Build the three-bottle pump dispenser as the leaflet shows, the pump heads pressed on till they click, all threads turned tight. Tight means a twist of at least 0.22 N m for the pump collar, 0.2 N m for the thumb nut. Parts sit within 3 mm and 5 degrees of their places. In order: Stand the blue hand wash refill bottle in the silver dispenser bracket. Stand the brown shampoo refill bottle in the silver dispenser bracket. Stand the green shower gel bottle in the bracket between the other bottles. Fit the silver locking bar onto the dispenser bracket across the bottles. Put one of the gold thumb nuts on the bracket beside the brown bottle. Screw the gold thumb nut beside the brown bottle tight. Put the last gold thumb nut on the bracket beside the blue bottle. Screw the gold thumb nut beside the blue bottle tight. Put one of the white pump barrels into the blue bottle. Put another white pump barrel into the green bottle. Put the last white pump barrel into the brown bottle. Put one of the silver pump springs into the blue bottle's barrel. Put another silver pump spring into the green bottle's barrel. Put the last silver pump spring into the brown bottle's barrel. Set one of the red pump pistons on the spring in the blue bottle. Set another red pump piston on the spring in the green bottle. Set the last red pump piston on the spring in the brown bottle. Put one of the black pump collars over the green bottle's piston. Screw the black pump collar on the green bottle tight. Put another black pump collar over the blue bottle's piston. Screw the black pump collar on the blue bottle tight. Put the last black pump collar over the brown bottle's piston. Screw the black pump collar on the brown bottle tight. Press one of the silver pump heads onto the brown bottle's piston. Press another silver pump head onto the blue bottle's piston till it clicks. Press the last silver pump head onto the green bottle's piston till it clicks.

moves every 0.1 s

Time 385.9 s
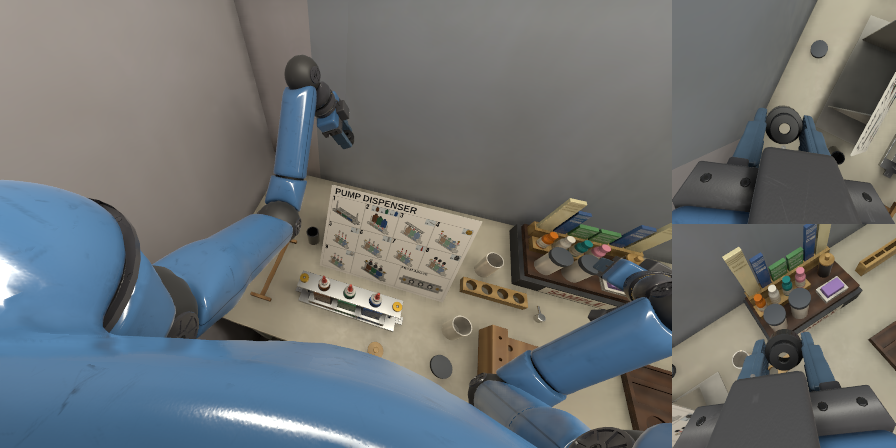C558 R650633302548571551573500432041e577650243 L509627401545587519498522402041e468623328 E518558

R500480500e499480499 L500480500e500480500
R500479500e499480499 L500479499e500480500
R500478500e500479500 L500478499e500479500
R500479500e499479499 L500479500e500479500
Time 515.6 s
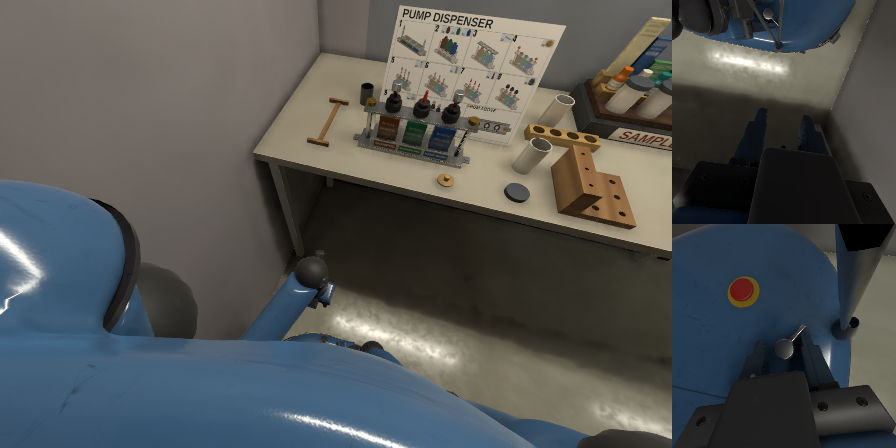C558 R491768269437578499500501600035e550653237 L486700305500600500405500530040e437650242 E518558

hold
hold
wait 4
R501501499
hold
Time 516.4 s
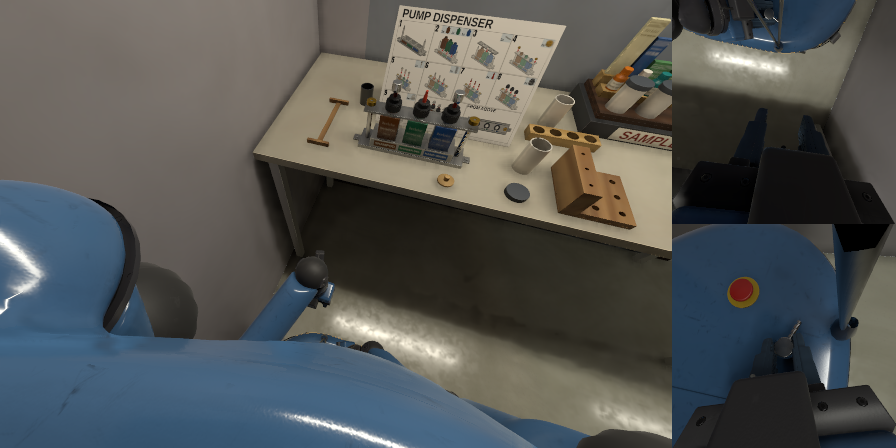C558 R491768270437577499500500600023e550653237 L486700305500600500405500530040e437650242 E518558

hold
R504497499
R507492500
R509488501
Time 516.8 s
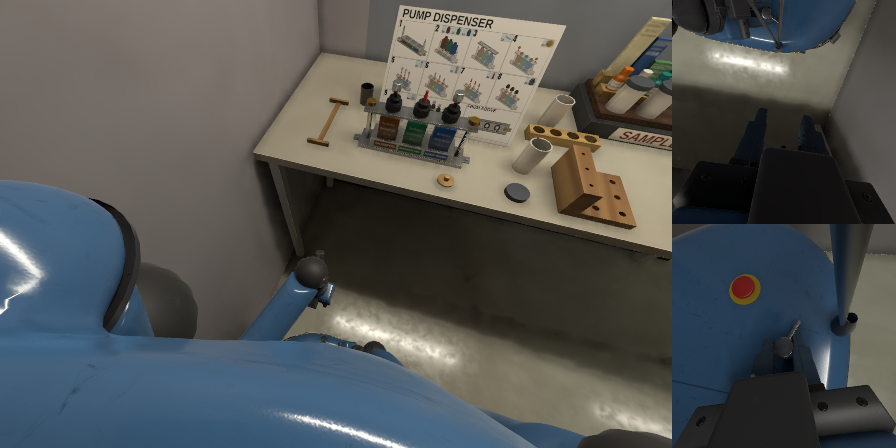C558 R493766269437578499499501600023e553653233 L486700305500600500405500530040e437650242 E518558

R511487502
R514487503501500500500
R516486504
R519486507
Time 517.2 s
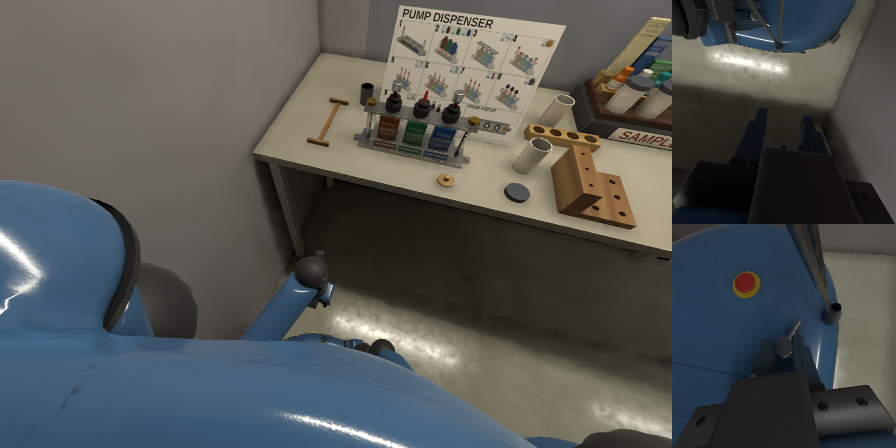C558 R499760270437578500499500600023e557653224 L486700305500600500405500530040e437650242 E518558

R522486511
R527487515
R531488518
R532489521
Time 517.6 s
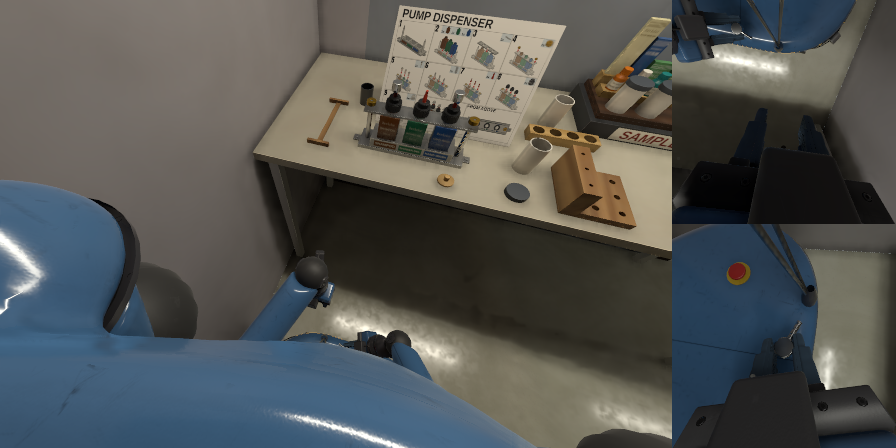C558 R511754277437578500500500600023e556653220 L486700305500600500405500530040e437650242 E518558

R533489523
R534488523
R533485522
R531480520
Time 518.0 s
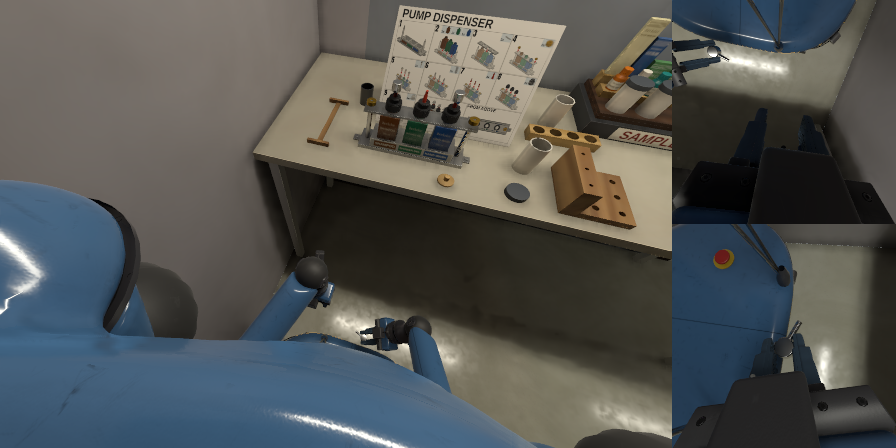C558 R526749286437578500500500600023e555653224 L486700305500600500405500530040e437650242 E518558

R529476517
R526472516
R524468514
R523467512
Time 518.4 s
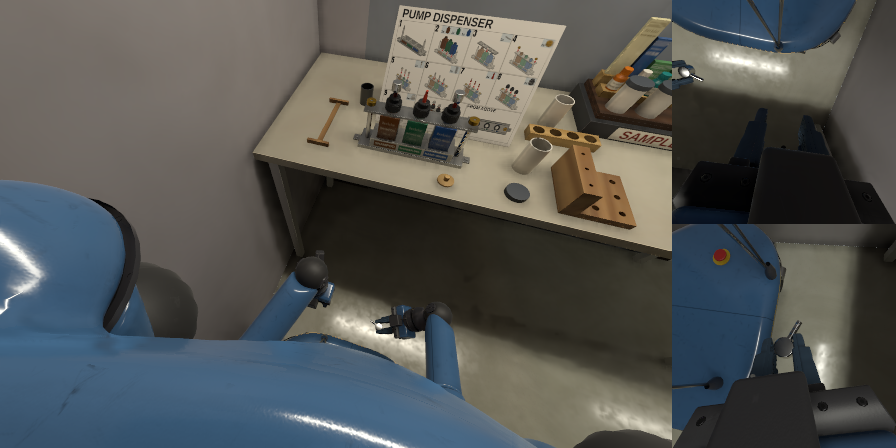C558 R538736293437578500500500600023e554653225 L486700305500600500405500530040e437650242 E518558

R521469511
R517475509
R511483506
R505491503
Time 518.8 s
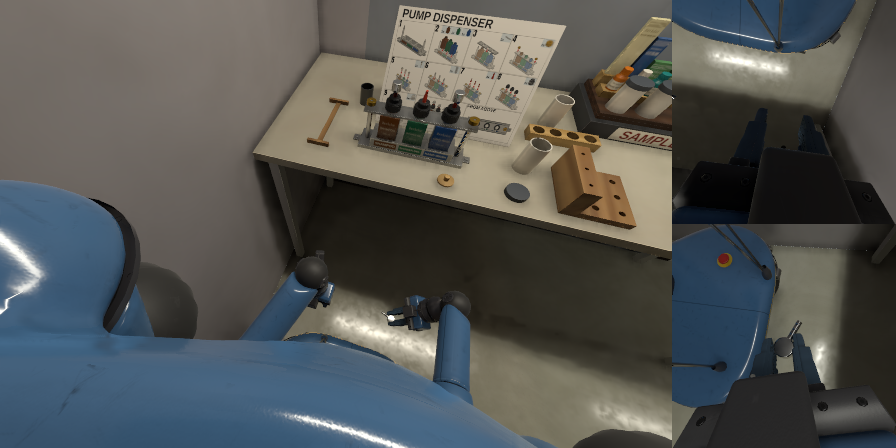C558 R546725297437578500500500600023e554653227 L486700305500600500405500530040e437650242 E518558

hold
hold
R500500500
hold
R500498500 L500498500
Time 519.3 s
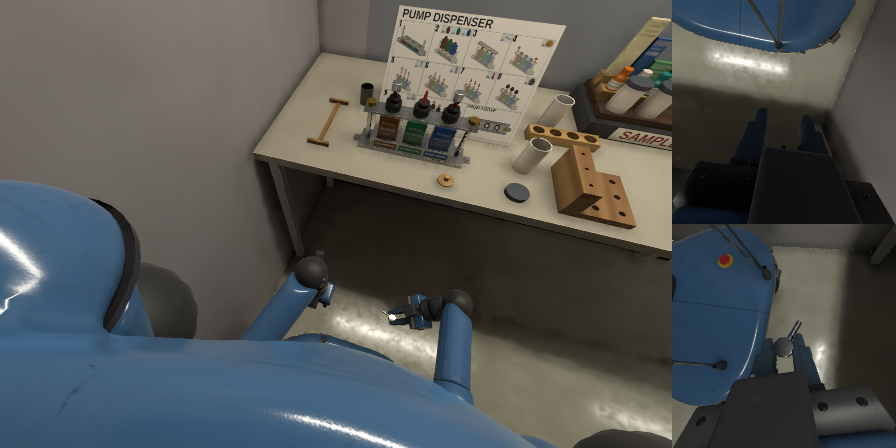C558 R546725297437578500499500600023e554653227 L486700305500600500405500530040e437650242 E518558

R500495500e500496499 L500495500e500496500
R500492500e500491500 L500492500e500491500
R500489500e500488500 L500489500e499488500
R500486500e500486500 L500486499e499485500
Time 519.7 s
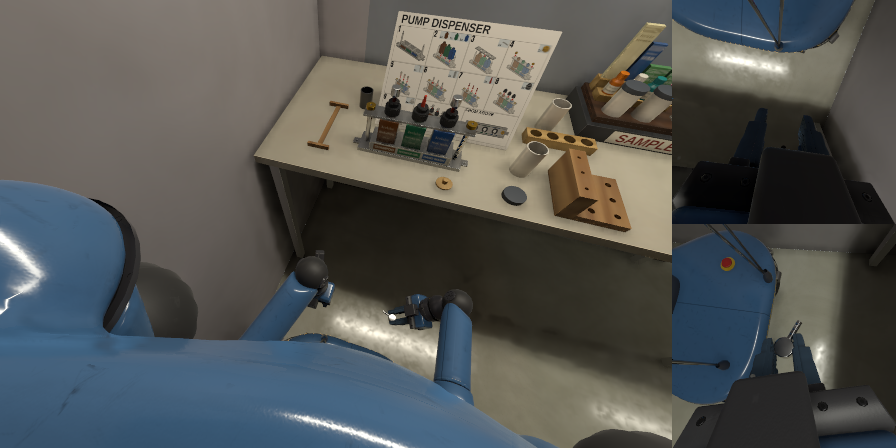C558 R546724297437578500500500600023e554653227 L486700305500600500405500530040e437650242 E518558

R500483500e500482500 L500483499e500482500
R500480500e500480500 L500480500e500480500
R500477500e500480499 L500477500e500480500
R500475500e499480498 L500474500e500480501
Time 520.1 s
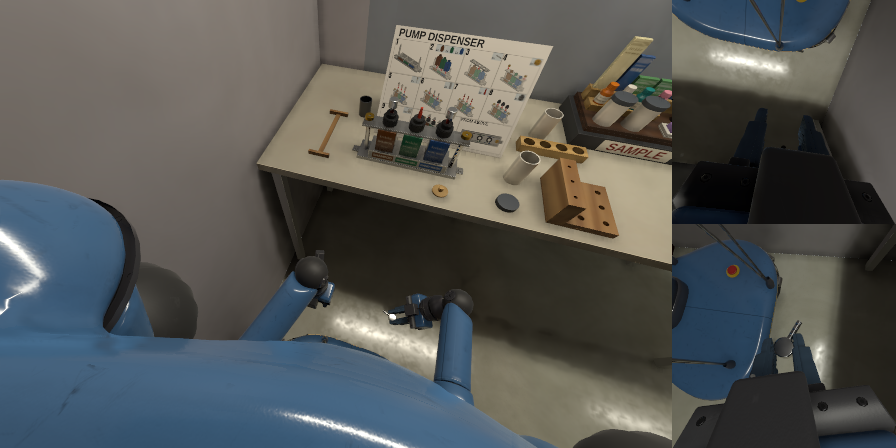C558 R546723297437578500500500600023e554654227 L486699305500600500405500530040e437651242 E518558

R500477499e499480498 L500476500e500480500
R500478500e500480499 L500479500e500480500
R500479500e500480500 L500480500e500480500
R500480500e500480500 L500480500e500480500
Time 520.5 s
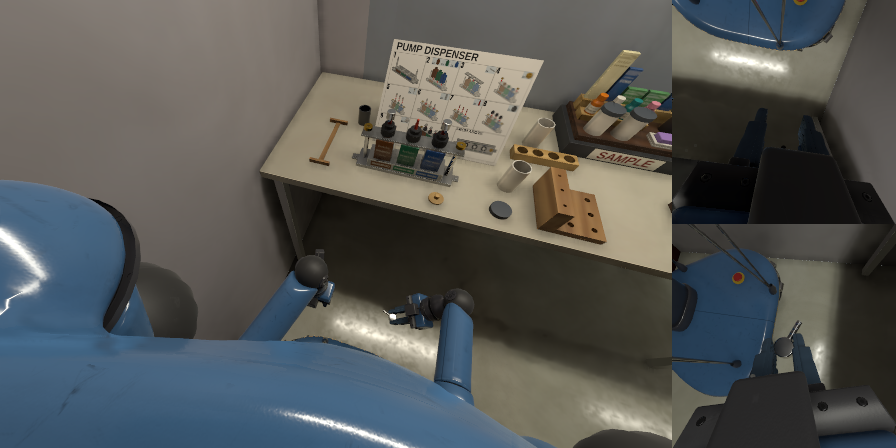C558 R546723297437578500499500600023e554654226 L486698305500600500405500530040e437651242 E518558

R500481500e500480500 L500480500e500480500
R500480500e500480500 L500480500e500480500
R500480500e500480500 L500481500e500480500
R500479500e500480499 L500480500e500480500
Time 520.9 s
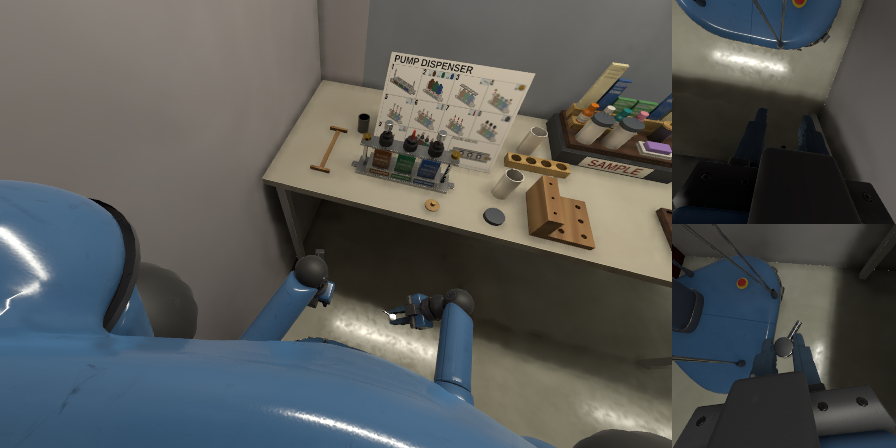C558 R546723297437578500500500600023e554654226 L486698305500600500405500530040e437651242 E518558

R500480500e500480500 L500480500e500480500
R500481500e500480500 L500481500e500480500
R500482500e500480500 L500481500e500480499
R500479500e500480500 L500479500e500480500
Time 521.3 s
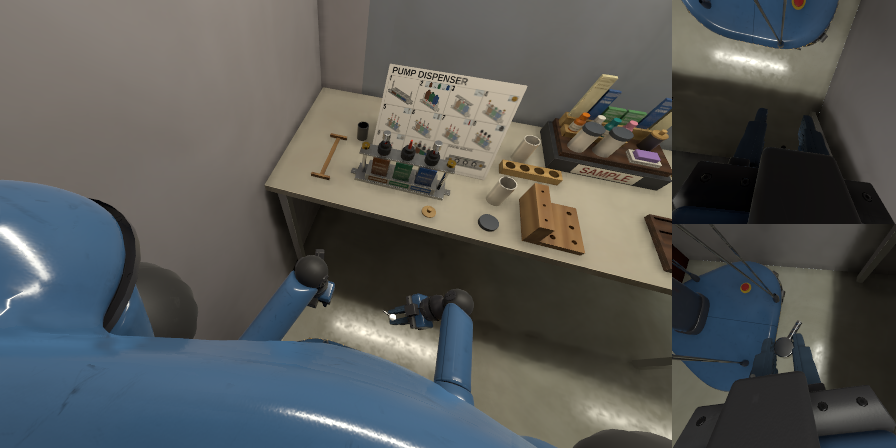C558 R546723297437578500500500600023e554654226 L486698305500600500405500530040e437651242 E518558

R500479500e500480499 L500479500e500480500
R500480500e500480500 L500480500e500480500
R500481500e500480500 L500481500e499480499
R500480500e500480500 L500481500e499480499
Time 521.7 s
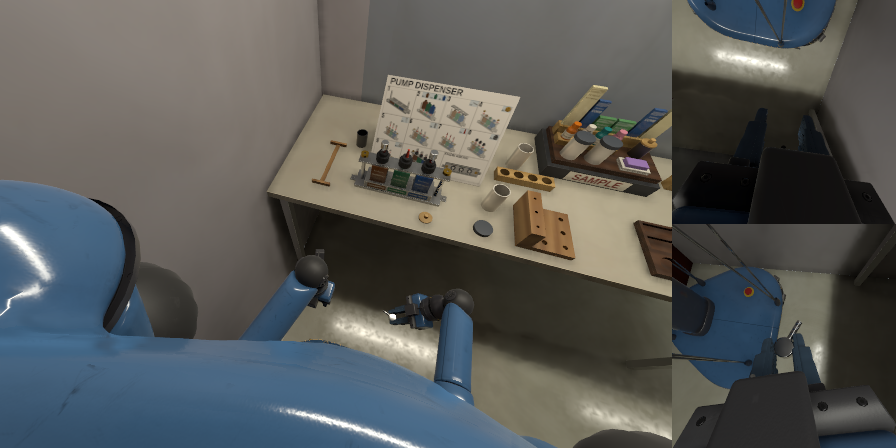C558 R546723297437578500500500600023e554654226 L487698305500600500405500530040e437651242 E518558

R500480500e500480500 L500481499e500480499
R500479500e500480499 L500479499e500480500
R500479500e500480499 L500479500e500480500
R500480500e500480500 L500480500e500480500
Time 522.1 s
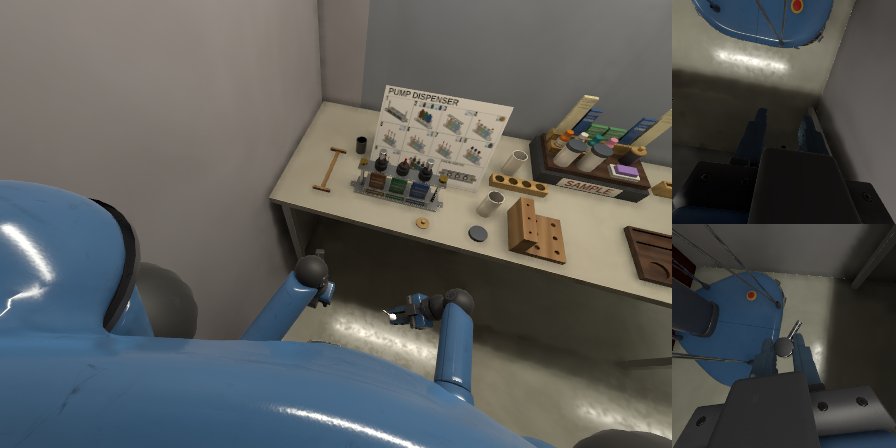C558 R546723297437578500500500600023e554654226 L487698305500600500405500530040e437651242 E518558

R500481500e500480500 L500481500e500480500
R500480500e500480500 L500479500e500480500
R500480500e500480500 L500480500e500480500
R500479500e500480499 L500480500e500480500
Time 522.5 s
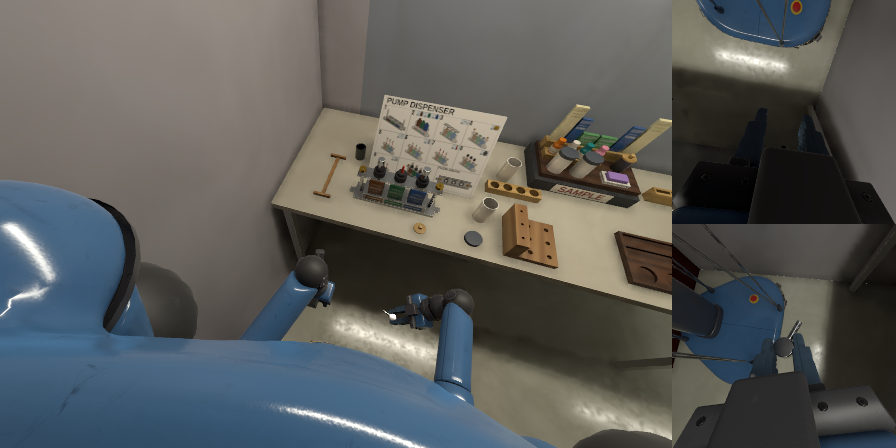C558 R546723297437578500500500600023e554654226 L487698305500600500405500530040e437651242 E518558

R500480500e500480500 L499480500e500480500
R500480500e500480500 L500480500e500480500
R500480500e500480500 L500480500e500480500
R500480500e500480499 L500480500e500480500
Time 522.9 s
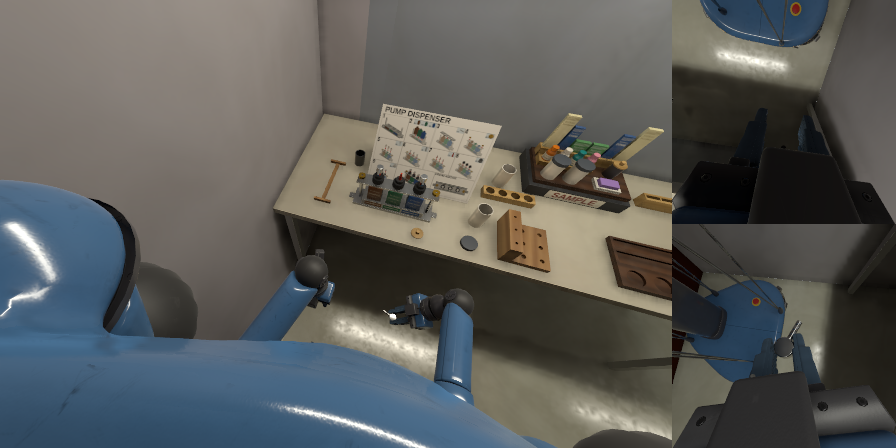C558 R546723297437578500500500600023e554654226 L486698305500600500405500530040e437651242 E518558

R500481500e500480500 L500480500e500480500
R499480500e500480500 L500480500e500480500
R500479500e500480499 L500480500e500480500
R500480499e500480499 L500481500e500480500
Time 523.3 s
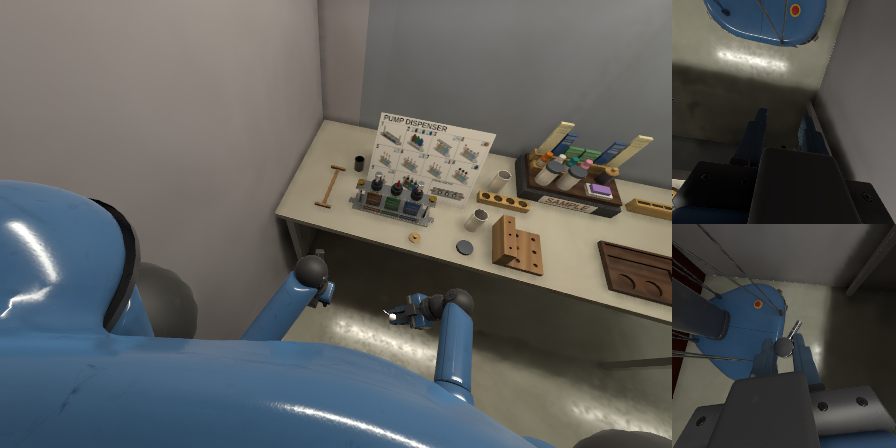C558 R546723297437578500500500600023e554653226 L486698305500600500405500530040e437650242 E518558

R500481500e500480500 L500480500e500480500
R500480500e500480500 L500480500e500480500
R500479500e500480500 L500480500e500480500
R500481500e500480500 L500481500e500480500
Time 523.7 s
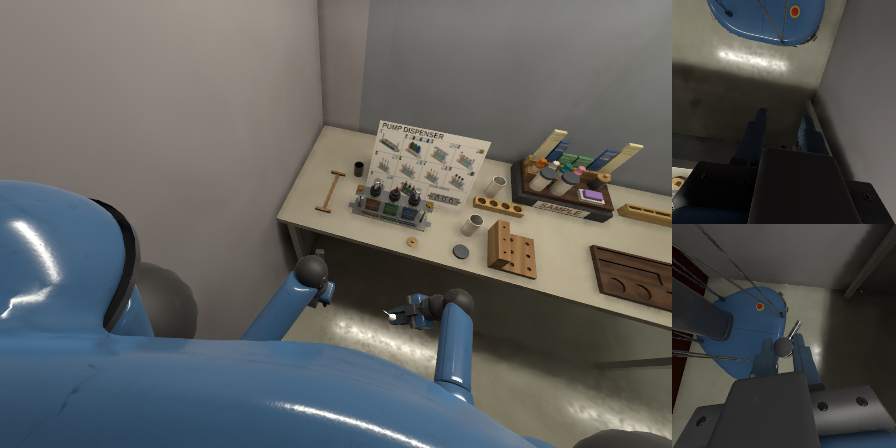C558 R546723297437578500500500600023e554654226 L486699305500600500405500530040e437651242 E518558

R500484500e500480501 L500484500e499480499
R500487500e501482501 L500487500e499481499
R500491500e500487501 L500490500e499487499
R500494500e500494500 L500493500e500493500
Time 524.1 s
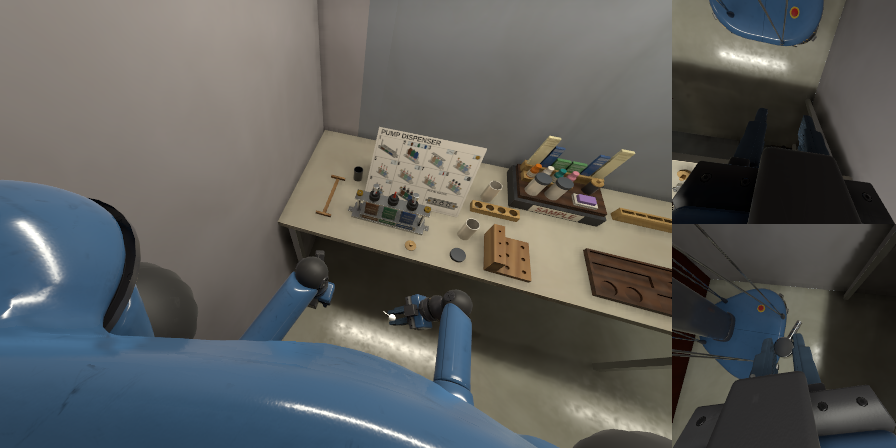C558 R546725297437578500499500600023e554653227 L486700305500600500405500530040e437650242 E518558

hold
R500498500
hold
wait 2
B503500500
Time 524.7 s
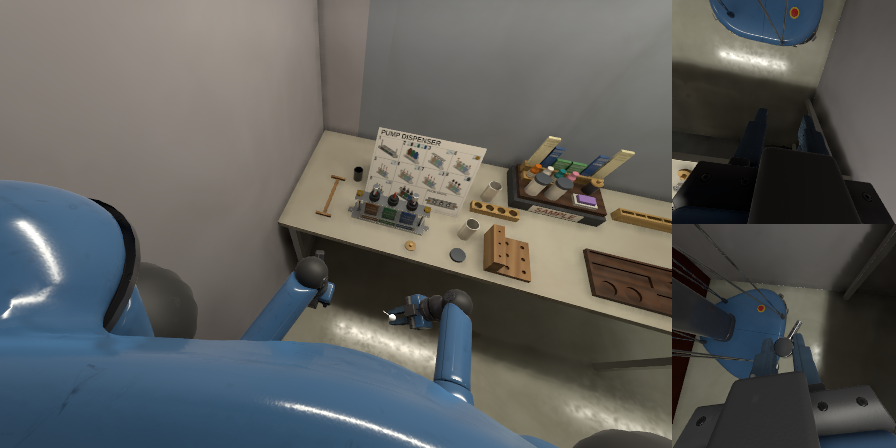C558 R546724297437578500500500600023e554653227 L486700305500600500405500530040e437650242 E518558

B509500500
B516500500
B522500500
B528500500
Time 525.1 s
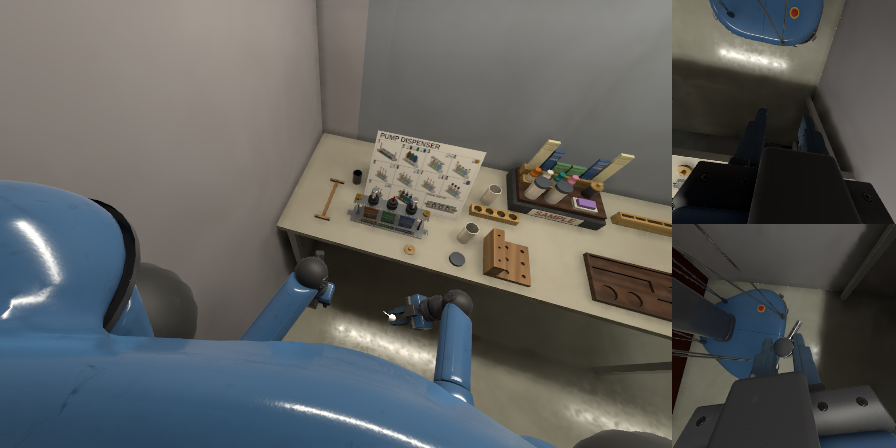C558 R546724298437578500500499600023e555653228 L487700305500600500405500530040e438650243 E518558

B533500500
B536500500
B538500499
B539500499
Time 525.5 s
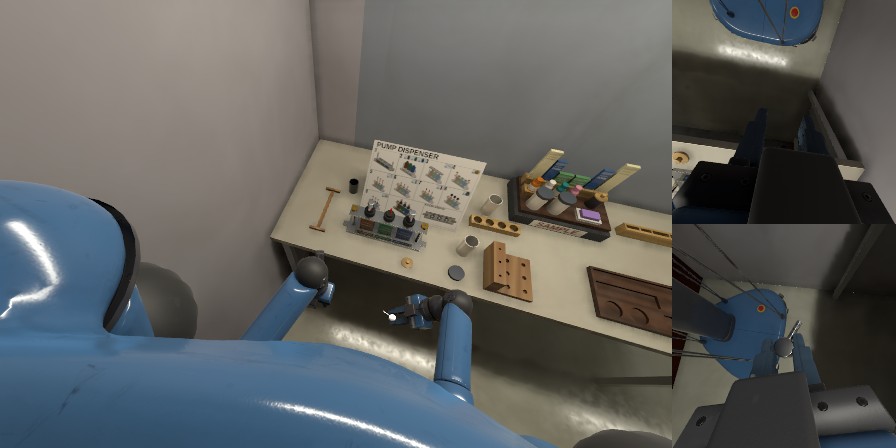C558 R546724297437578500500500600023e554653227 L486700305500600500405500530040e437650242 E518558

B538500500
B535500500
B532500500
B528500500
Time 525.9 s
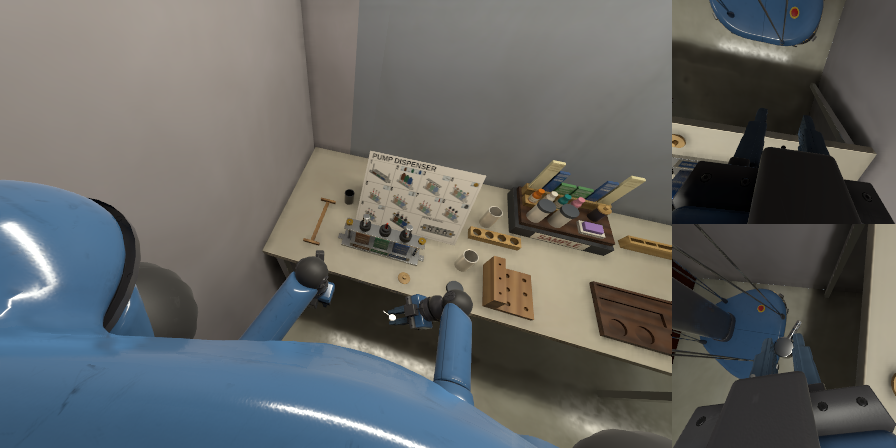C558 R546725296437578500499500600023e554653226 L486700304500600500405500530040e437650241 E518558

B523500500
B517500500
B510500500
hold
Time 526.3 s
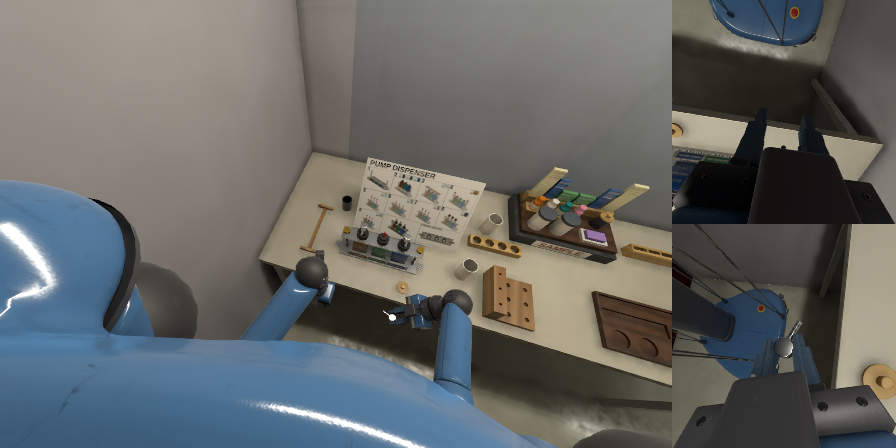C558 R546725296437578500499500600023e554653226 L486700304500600500405500530040e437650241 E518558

hold
R494499510500506500500 B500500500
R488499524500512501500
R485500533501516502500
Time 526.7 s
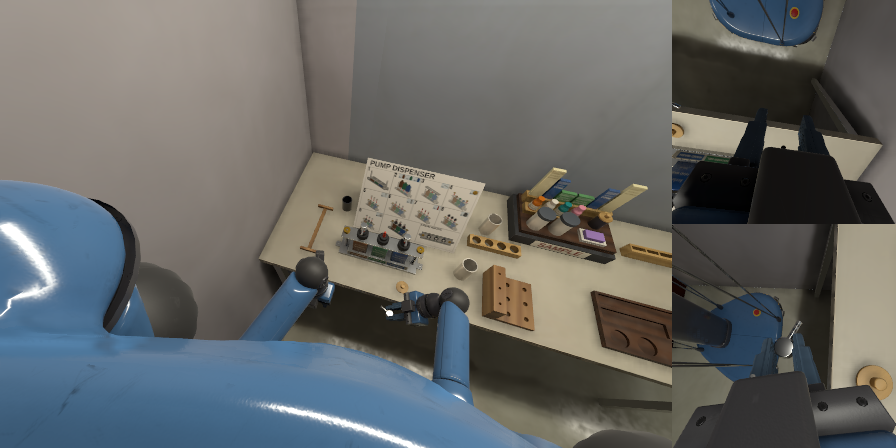C558 R544724303437578505508500600023e555653229 L487700305500600500405500530040e437650243 E518558

R484501537501518502500
R484500538500519501500
R484499537501519501500
R484499535501519501500
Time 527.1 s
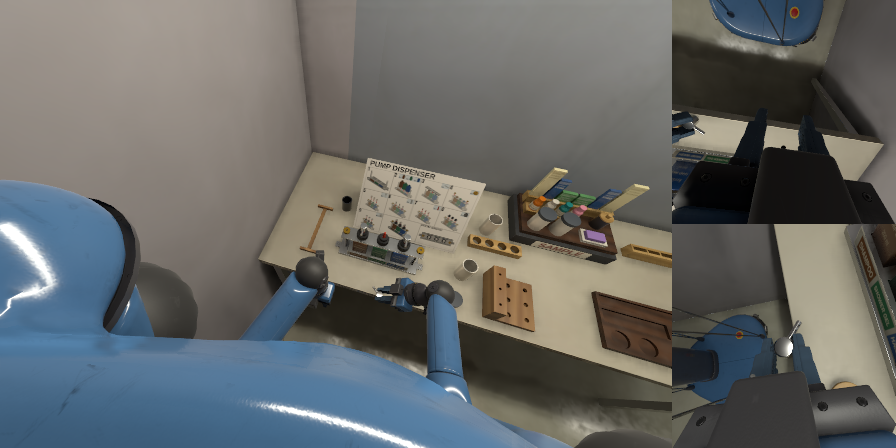C558 R536725318439576523535500594023e556653231 L486700305500600500405500530040e437650242 E518558

R484500535501518502500
R485505533501518502500
R488511529501516501500
R493516519500510500500
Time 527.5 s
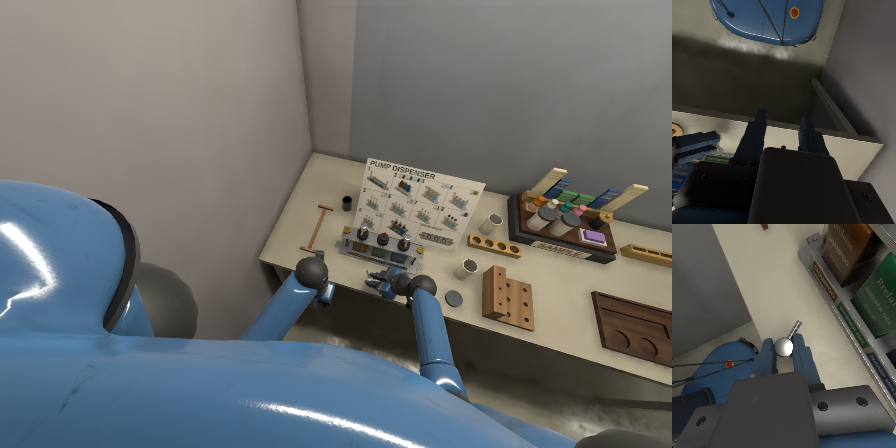C558 R530727333446575539558500581023e556653236 L486700305500600500405500530040e437650242 E518558

R497519509
R499516503
R500511500
R501506499
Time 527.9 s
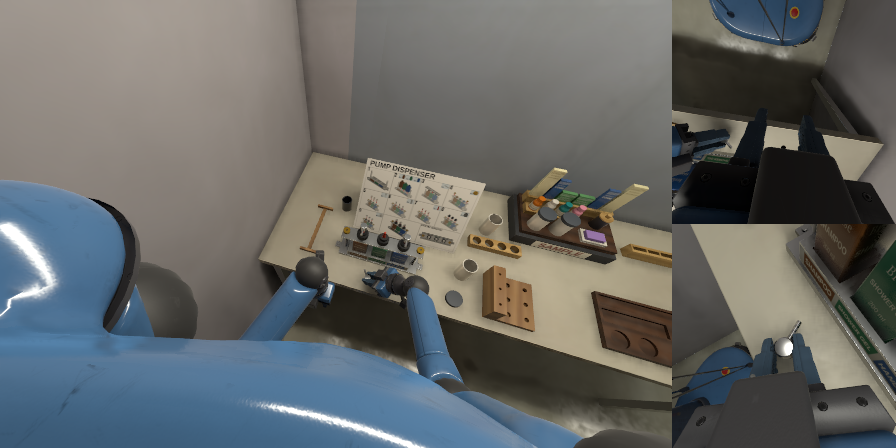C558 R529734335447575540561500579023e556652241 L486700305500600500405500530040e437650242 E518558

R500502499500500500519
hold
hold
hold
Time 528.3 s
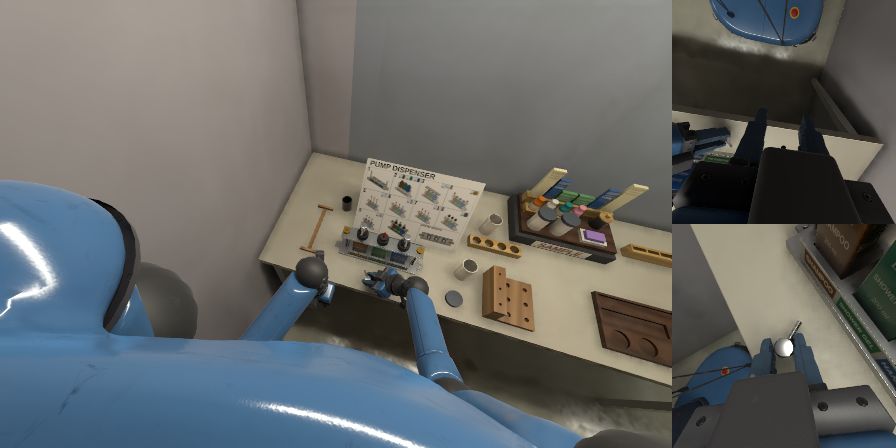C558 R529735335447575540561500579033e556652241 L486700305500600500405500530040e437650242 E518558

hold
hold
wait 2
R500486499
R500475498497502499500
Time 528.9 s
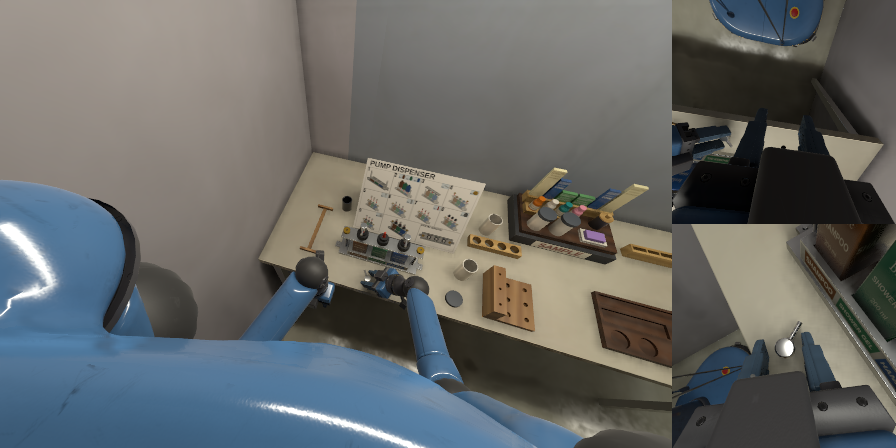C558 R529732335447575540561501579042e556652239 L486700305500600500405500530040e437650242 E518558

R501480498488508494500
R502489498479515489500
R502492499475520486500
R501493500474523483500
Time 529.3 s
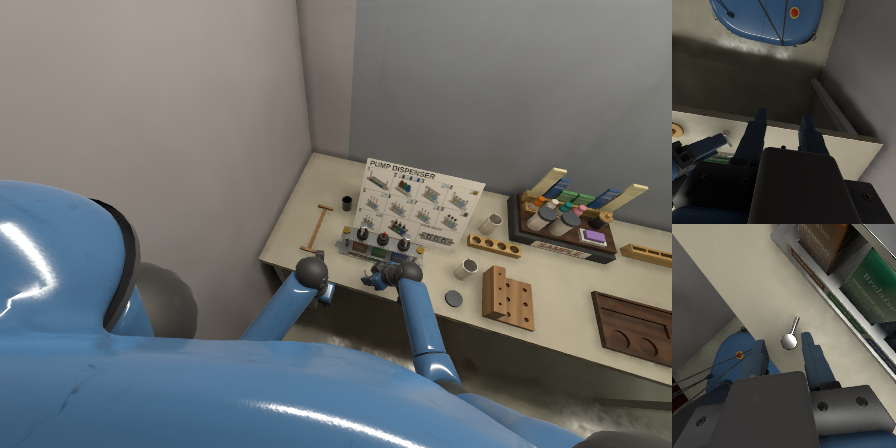C558 R530726334466590527576510564042e554652241 L486700305500600500405500530040e437650243 E518558

R500494502477524482500
R500495502481522483500
R500496501486517486500
R499496501490512490500
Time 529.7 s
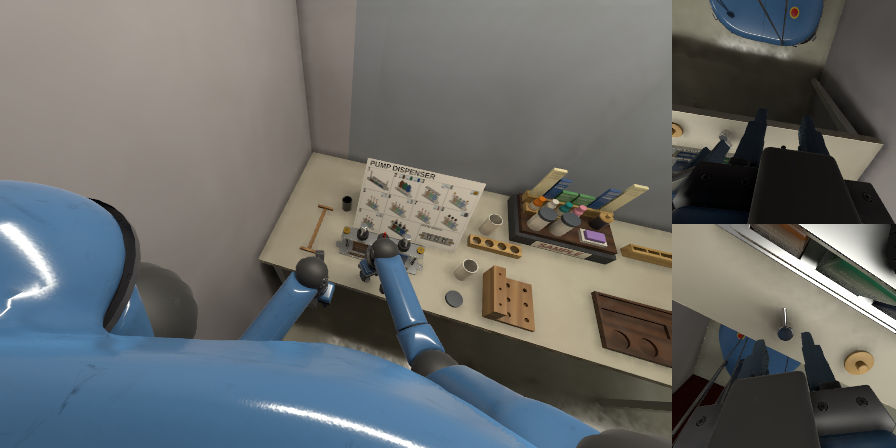C558 R530724334495600505594503534042e550649254 L487700305500600500405500530040e437650242 E518558

R500498500495507494500
hold
hold
R499515500499505501500
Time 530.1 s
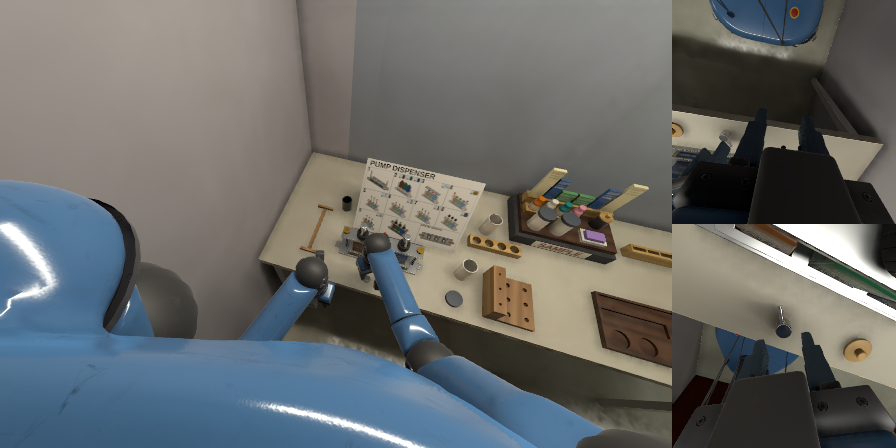C558 R530723334501600501596499528042e548648258 L486700305500600500405500530040e437650242 E518558

R499529499499509501500
R499527499500507501500
R500518500
R500513501
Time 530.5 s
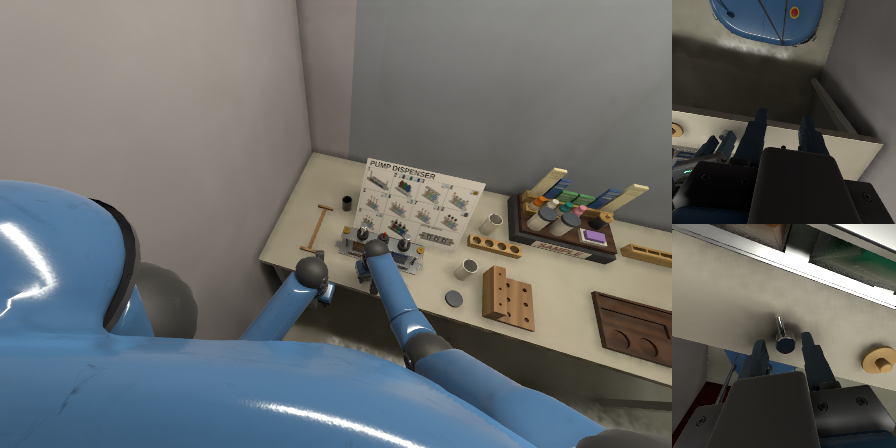C558 R529734334499600500598501519042e547647261 L486700305500600500405500530040e437650242 E518558

R500510499500500500472
R500505499
R500502500
hold
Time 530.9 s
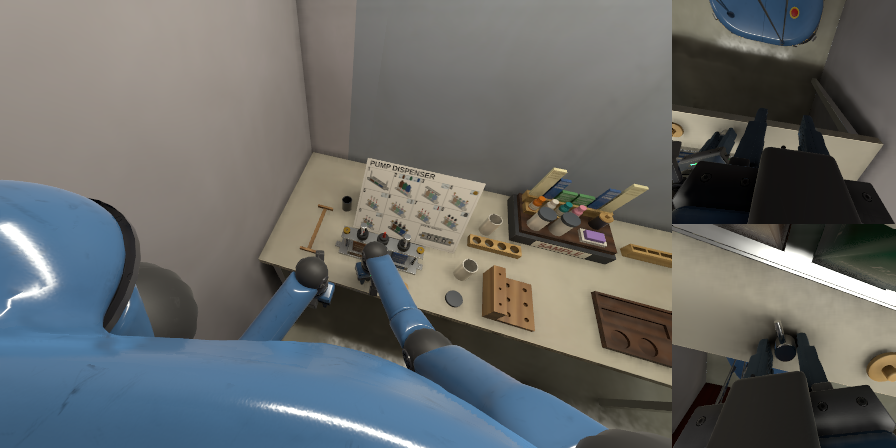C558 R529737334500600500598501519025e547646263 L486700305500600500405500530040e437650242 E518558

hold
hold
hold
hold
R500489500500493500500
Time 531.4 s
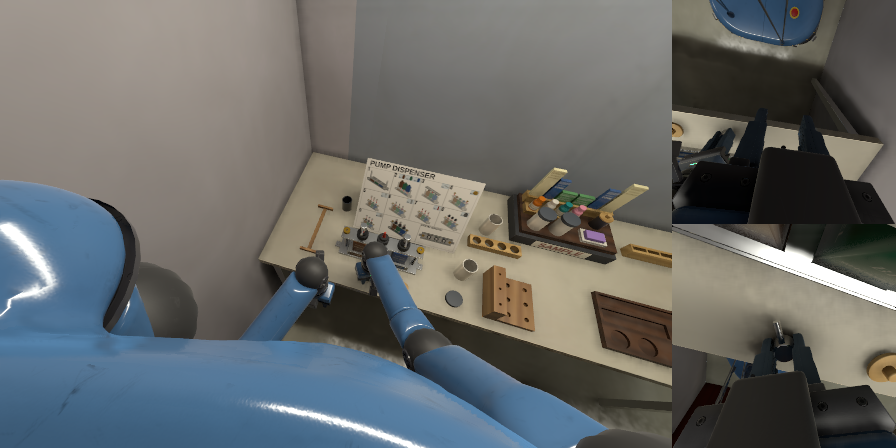C558 R529737334500600500598501520023e547646263 L486700305500600500405500530040e437650242 E518558

R500478500500485500500
R501471501500474500500
R502468502500465500500
R502467504500461500500
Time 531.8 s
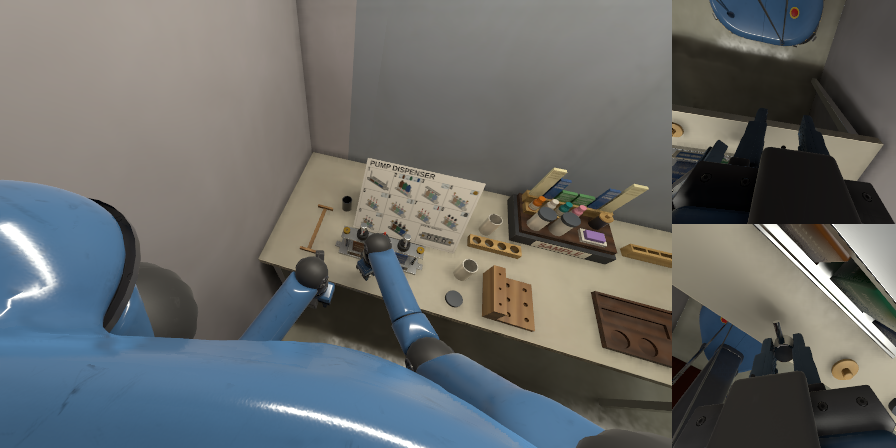C558 R530723335499600500580500560023e548648259 L486700305500600500405500530040e437650242 E518558

R503468506500460500500
R504467508500459500500
R504468510500459500500
R505469512500460499500
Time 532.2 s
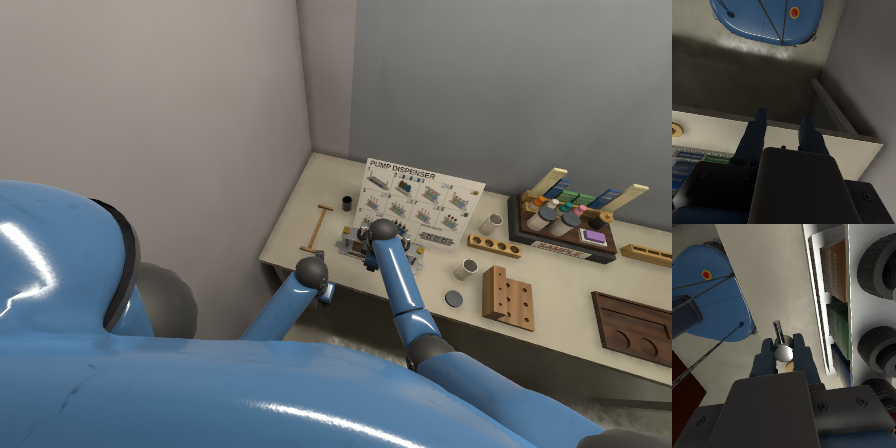C558 R532709339499600500530500595023e548647260 L486700305500600500405500530040e437650242 E518558

R507469513500460499500
R508470515500459500500
R508472516500459500500
R508473518501460500500
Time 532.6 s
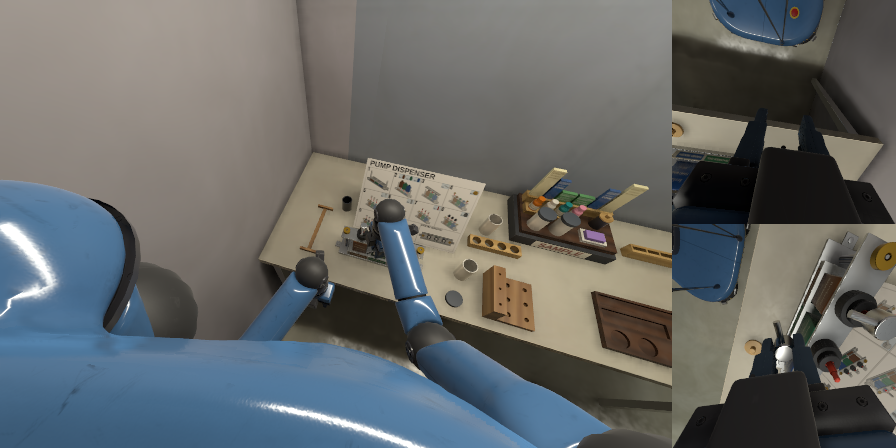C558 R535696346500600500469500595023e549645266 L486700305500600500405500530040e437650242 E518558

R510474519500460500500
R510475521500459500500
R510477522500460500500
R510480520501464499500
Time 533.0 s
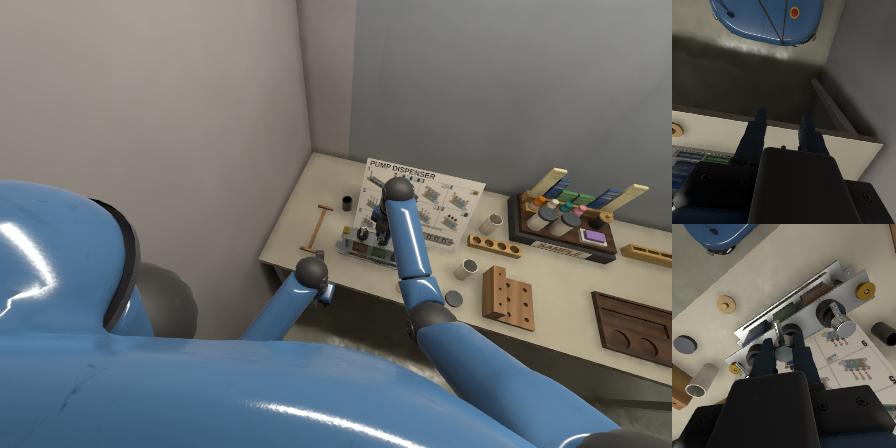C558 R540685355500600500421500561023e549640275 L486700305500600500405500530040e437650242 E518558

R509483518501468499500
R507487514500476500500
R505491509500484500500
R502496504500492500500
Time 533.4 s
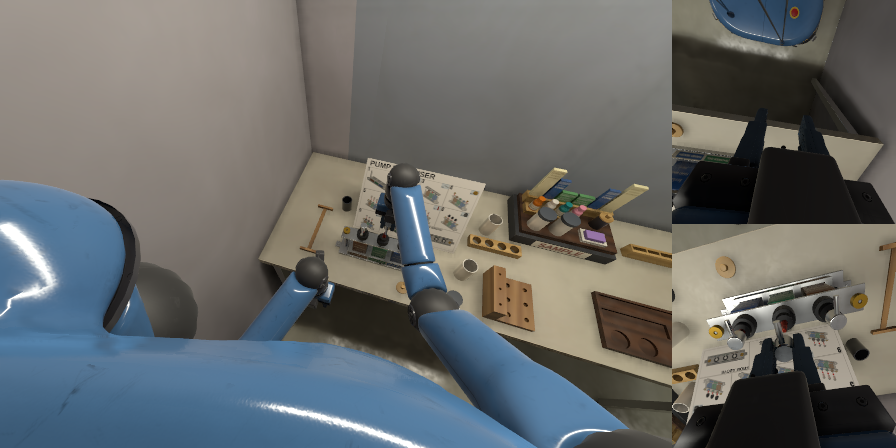C558 R542681360500600501405500532023e550636281 L486700305500600500405500530040e437650242 E518558

hold
hold
hold
R500509501
R500518501
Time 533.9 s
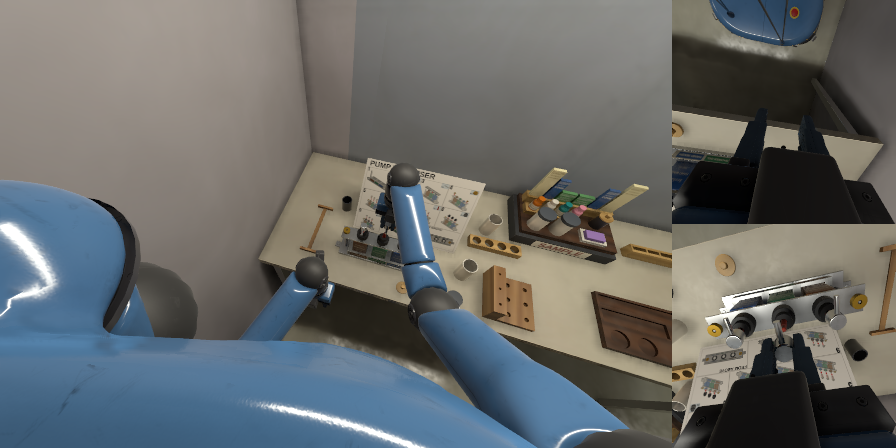C558 R542681360500600501405500532023e550636282 L486700305500600500405500530040e437650242 E518558

R500521501
R500520500
R500513500
R500507500
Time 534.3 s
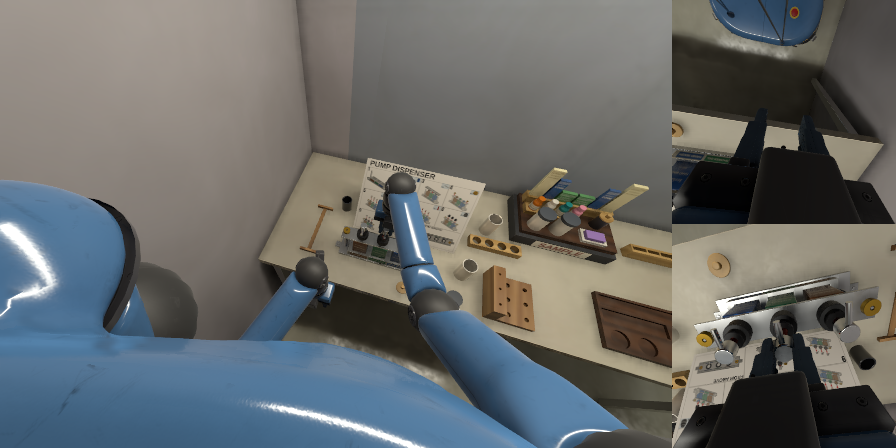C558 R542690361500600500405500532023e550636281 L486700305500600500405500530040e437650242 E518558

R500504500
R500503500
hold
hold
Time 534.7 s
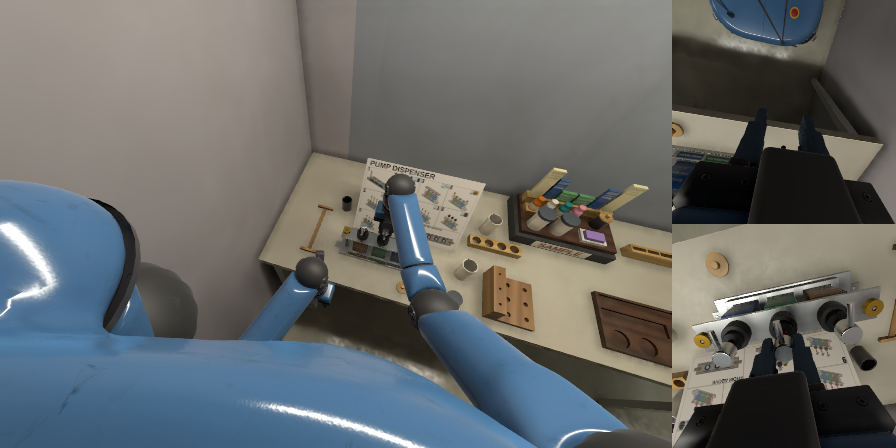C558 R542691361500600501405500532023e550636281 L486700305500600500405500530040e437650242 E518558

R500505499
R500508499
R500511498
R500513498
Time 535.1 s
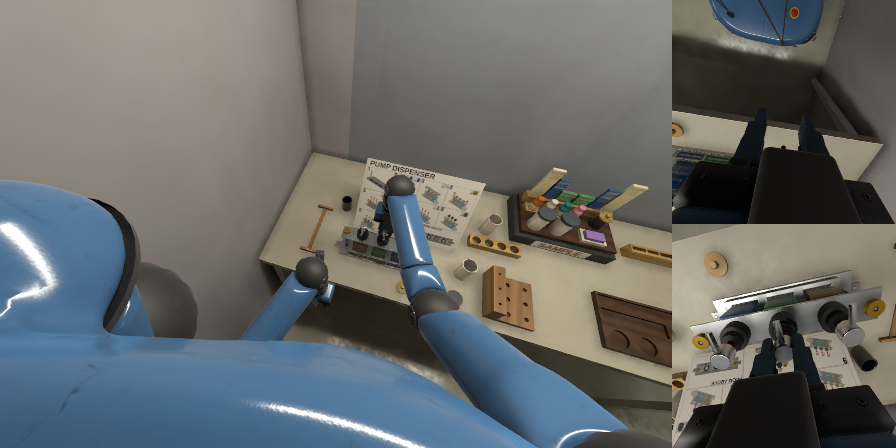C558 R542692361500600501405500532023e550637281 L487700305500600500405500530040e437650243 E518558

R500515497
R501517497
R501517497
R501515497
